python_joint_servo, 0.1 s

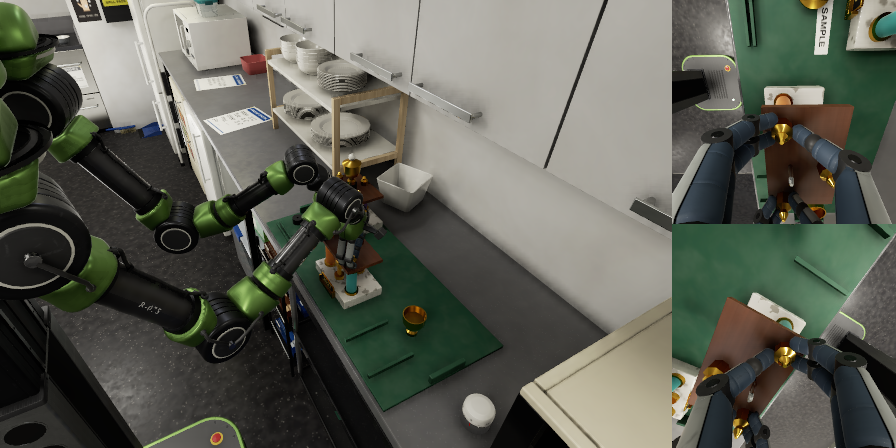R joints -14 23 99 13 -83 162, 619 -61 1158, 0 -1 -100, -82 -57 1, 15, tips 0 -18 145, 12 15 146, -12 14 147. L joints -18 22 99 -7 -82 -170, 620 62 1157, 0 0 -100, 99 -11 0, 15, tips 0 16 144, 12 -15 146, -12 -15 146. Torso joints 827. Base. Camera 241 -701 1856, 36 70 -62, 89 -46 -1
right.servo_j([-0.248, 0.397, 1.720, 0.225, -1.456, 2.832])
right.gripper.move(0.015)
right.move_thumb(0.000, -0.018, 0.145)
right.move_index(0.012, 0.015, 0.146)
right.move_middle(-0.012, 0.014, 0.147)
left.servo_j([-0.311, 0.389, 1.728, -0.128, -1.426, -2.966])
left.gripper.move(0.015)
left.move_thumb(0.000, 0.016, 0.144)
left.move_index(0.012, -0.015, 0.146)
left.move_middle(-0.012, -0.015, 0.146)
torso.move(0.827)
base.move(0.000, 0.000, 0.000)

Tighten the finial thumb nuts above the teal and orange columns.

right.servo_j([-0.244, 0.400, 1.715, 0.247, -1.463, 2.803])
right.gripper.move(0.001)
right.move_thumb(0.000, -0.017, 0.144)
right.move_index(0.012, 0.013, 0.146)
right.move_middle(-0.012, 0.013, 0.146)
left.servo_j([-0.316, 0.390, 1.730, -0.150, -1.434, -2.936])
left.gripper.move(0.000)
left.move_thumb(0.000, 0.014, 0.143)
left.move_index(0.012, -0.013, 0.146)
left.move_middle(-0.012, -0.014, 0.146)
